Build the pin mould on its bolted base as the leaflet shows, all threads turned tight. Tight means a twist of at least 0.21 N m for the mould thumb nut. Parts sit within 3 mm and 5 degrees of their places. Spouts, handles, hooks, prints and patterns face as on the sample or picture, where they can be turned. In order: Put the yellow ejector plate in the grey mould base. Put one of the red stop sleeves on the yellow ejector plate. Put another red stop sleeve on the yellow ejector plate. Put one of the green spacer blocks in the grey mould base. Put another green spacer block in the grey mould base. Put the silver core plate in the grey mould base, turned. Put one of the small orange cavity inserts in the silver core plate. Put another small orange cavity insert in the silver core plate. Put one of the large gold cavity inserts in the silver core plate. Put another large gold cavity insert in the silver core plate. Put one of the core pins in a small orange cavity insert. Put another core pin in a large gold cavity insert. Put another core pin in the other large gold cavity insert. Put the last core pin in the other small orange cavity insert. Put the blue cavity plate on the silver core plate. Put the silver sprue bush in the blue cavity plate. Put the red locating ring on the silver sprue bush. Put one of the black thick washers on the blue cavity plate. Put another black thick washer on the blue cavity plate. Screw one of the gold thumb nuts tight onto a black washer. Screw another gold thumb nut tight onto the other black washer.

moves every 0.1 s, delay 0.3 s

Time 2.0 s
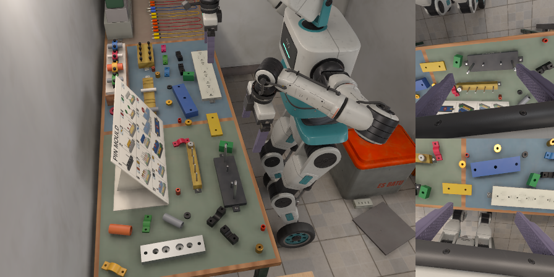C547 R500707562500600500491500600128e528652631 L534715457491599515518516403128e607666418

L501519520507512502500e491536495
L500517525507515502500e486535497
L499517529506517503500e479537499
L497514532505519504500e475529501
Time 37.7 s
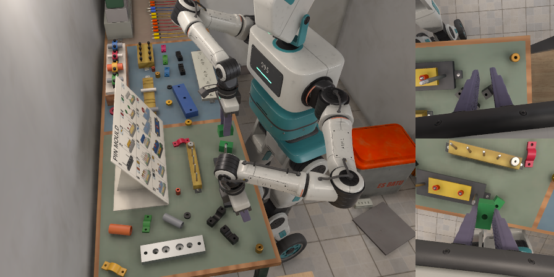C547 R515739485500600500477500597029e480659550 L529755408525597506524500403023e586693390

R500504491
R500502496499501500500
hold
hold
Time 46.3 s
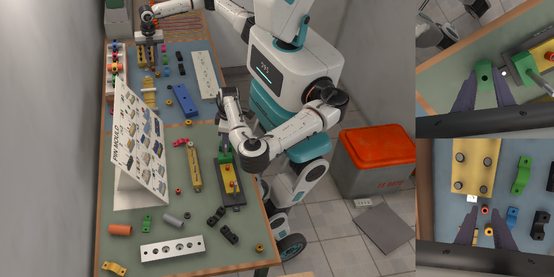C547 R432768627500600500599500517028e504692643 L517774497500600500481500402030e532700423

L500485500500499500500
L500473498500497500500
L500462495500495500500
L501454488499494500500
L502452481499494500500
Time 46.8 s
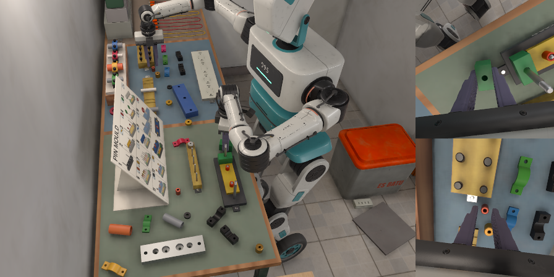C547 R432768627500600500599500517028e504692643 L517771497500600500482500402029e532698423

L503456471500493500500
L504464461500493499500e530481469
L504475453500493499500e537489466
L504485449500493500500e541496468
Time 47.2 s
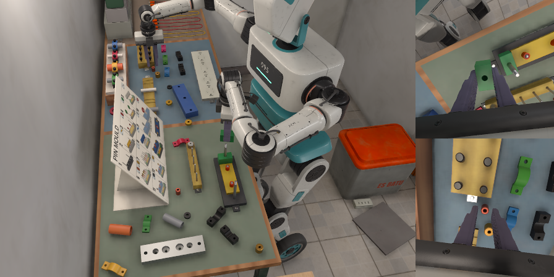C547 R432768627500600500599500517028e504692643 L518749490499600500491500400029e538686415

L504495447499494500500e544502469
L504501446499494500500
L505504446499493499500
L504505448499493500500
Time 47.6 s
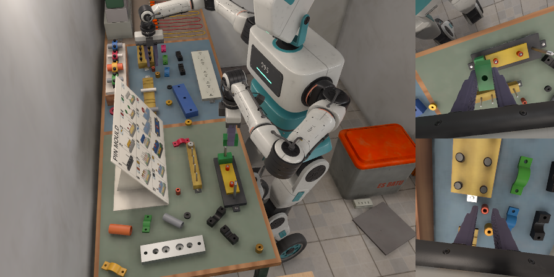C547 R432768627500600500599500517028e504692643 L519740472500600501501501400029e551683404

L503506456499494500500
L503505465499496500500
L502503476499497500500
L501501486500498500500
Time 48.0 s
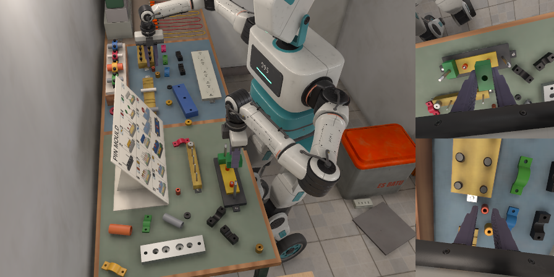C547 R432768627500600500599500517028e504692643 L522742445500600500512500401029e576688392

L500500494
hold
hold
hold
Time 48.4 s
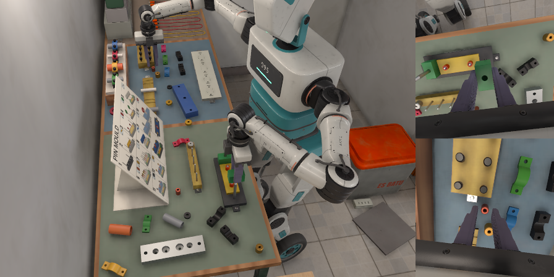C547 R432768627500600500599500517028e504692643 L522743436500600500516500401029e581689391

L501503500
L501507501
L500511501
L500515501
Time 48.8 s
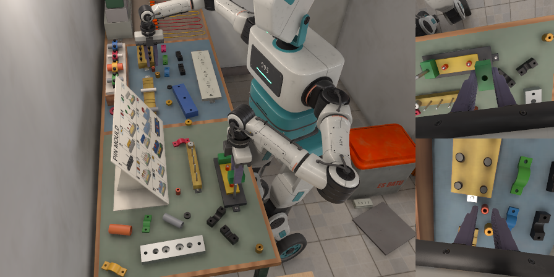C547 R432768627500600500599500517028e504692643 L522743436500600500516500401029e581689391

L500522500
L500528500e501506500
L500531500
L500531500
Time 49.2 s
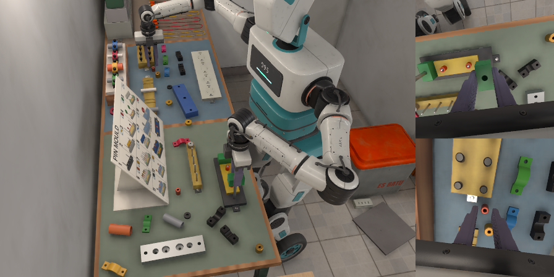C547 R432768627500600500599500517028e504692643 L522748436500600500516500401029e582691391

L501529500
L501525500
L500517500
L500510500
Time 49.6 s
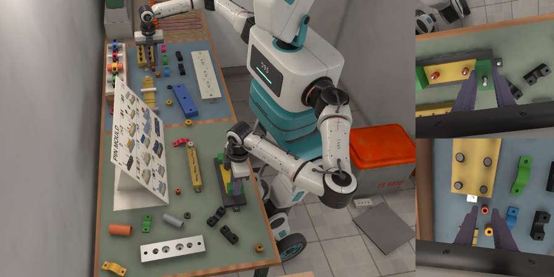C547 R432768627500600500599500517028e504692643 L522762436500600500516500401029e582695391

L500504500
L500501500
hold
hold
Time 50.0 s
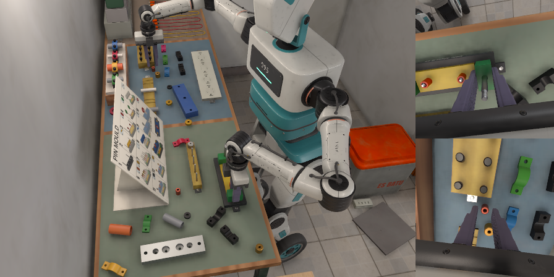C547 R432768627500600500599500517028e504692643 L523770436500600500516500401029e583698391

L500500500499500500510
L500500500500500500508
L500500500500500500500
hold
hold
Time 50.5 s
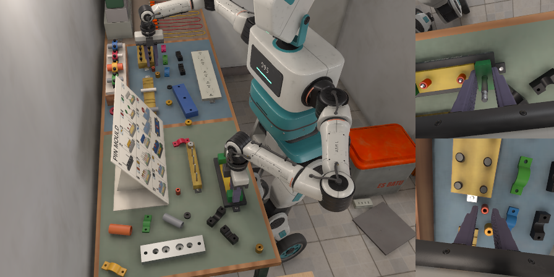C547 R432768627500600500599500517028e504692643 L523770436500600500516500401029e582698391

hold
L500497500
L500492500
L500483500
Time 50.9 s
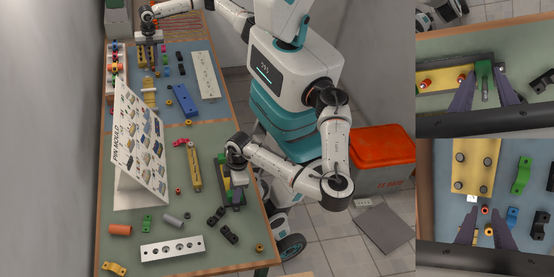C547 R432768627500600500599500517028e504692643 L523770436500600500516500401037e582698391

L499471499
L497461497
L494455495500499500500
L488457489
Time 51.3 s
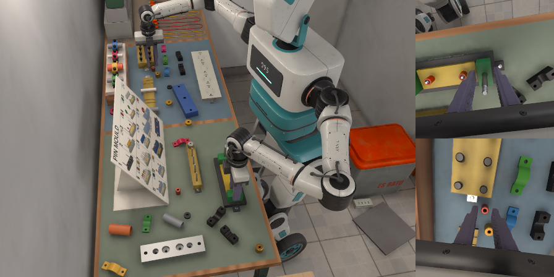C547 R432768627500600500599500517028e504692643 L523765436500600500516500401037e582697391

L480464481e489484503
L472478474e487490503
L466496468e484498504
L465510466500499500529e484503504
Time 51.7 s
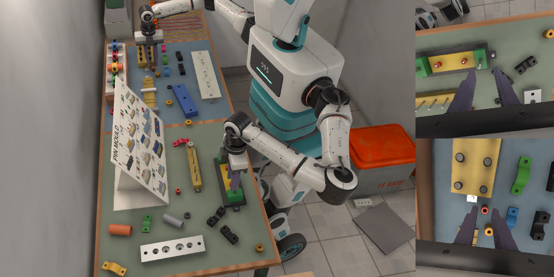C547 R432768627500600500599500517028e504692643 L518746432500600500517500401037e581691391

L465518467e482506505
L466523468e480508506
L467526469e480507507
L467527469
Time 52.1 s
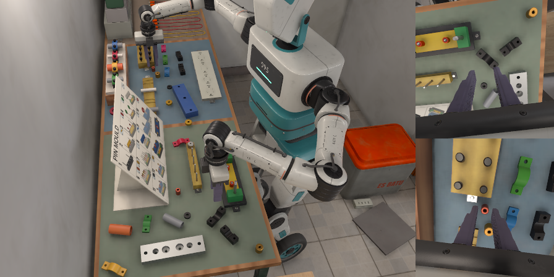C547 R432768627500600500599500517028e504691643 L504745418501600501518501402038e574689392

L467527469499499501500
L467527469
L468526470
L472523473
